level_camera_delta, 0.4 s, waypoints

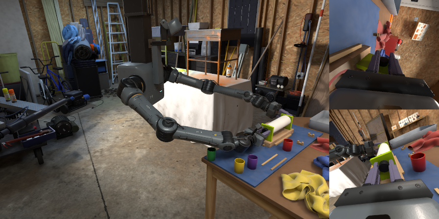R 512 519 1005, 80 0 59, 58 22 -79, 29. L 724 520 1162, 58 26 -78, 15 -97 -21, 27. Base. Camera 613, -1 35 94, 100 4 0

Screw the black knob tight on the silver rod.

R500500500580500559471 L500500500500500500474 B500500500
